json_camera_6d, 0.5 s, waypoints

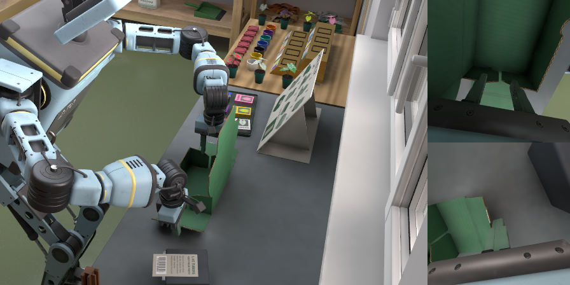R -106 250 1533, 3 78 62, -28 61 -74, 0. L -8 30 1807, -7 83 56, -95 -22 22, 46. Base. Camera 1108, 8 -83 -55
{"right": {"position": [-0.106, 0.250, 1.533], "rotation": [0.958, 0.152, -0.241, -0.283, 0.607, -0.743], "gripper": 0.000}, "left": {"position": [-0.008, 0.030, 1.807], "rotation": [-0.307, 0.513, -0.802, -0.949, -0.223, 0.221], "gripper": 0.046}, "base": [0.000, 0.000, 0.000]}

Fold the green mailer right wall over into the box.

{"right": {"position": [-0.098, 0.213, 1.537], "rotation": [0.931, 0.068, -0.360, -0.288, 0.744, -0.604], "gripper": 0.012}, "left": {"position": [-0.007, 0.038, 1.813], "rotation": [-0.309, 0.511, -0.802, -0.948, -0.232, 0.217], "gripper": 0.047}, "base": [0.000, 0.000, 0.000]}
